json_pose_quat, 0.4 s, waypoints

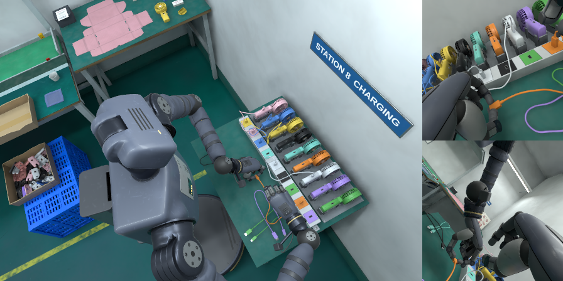R 392 -38 174, -1 76 -65, -39 60 70, 8, tips 15 31 124, 15 64 125, 6 43 74, -10 40 66, -21 39 59. L 377 71 54, 14 -21 -97, -95 -29 -7, 1, tips 18 -35 106, 18 -58 108, 7 -45 63, -10 -42 57, -22 -42 51. Base. Camera 234 -307 1224, -1 47 -88, 96 -25 -14
{"right": {"position": [0.392, -0.038, 0.174], "rotation": [0.079, -0.184, 0.890, 0.409], "gripper": 0.008, "thumb": [0.015, 0.031, 0.124], "index": [0.015, 0.064, 0.125], "middle": [0.006, 0.043, 0.074], "ring": [-0.010, 0.040, 0.066], "little": [-0.021, 0.039, 0.059]}, "left": {"position": [0.377, 0.071, 0.054], "rotation": [0.045, 0.795, -0.593, 0.121], "gripper": 0.001, "thumb": [0.018, -0.035, 0.106], "index": [0.018, -0.058, 0.108], "middle": [0.007, -0.045, 0.063], "ring": [-0.010, -0.042, 0.057], "little": [-0.022, -0.042, 0.051]}, "base": [0.000, 0.000, 0.000]}

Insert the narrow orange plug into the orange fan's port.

{"right": {"position": [0.392, -0.019, 0.153], "gripper": 0.007, "thumb": [0.014, 0.031, 0.124], "index": [0.015, 0.063, 0.125], "ring": [-0.010, 0.040, 0.065]}, "left": {"position": [0.372, 0.043, 0.077], "rotation": [0.102, 0.777, -0.564, 0.260], "gripper": 0.000, "thumb": [0.020, -0.050, 0.098], "index": [0.021, -0.043, 0.099], "ring": [-0.011, -0.043, 0.056], "little": [-0.021, -0.042, 0.051]}}
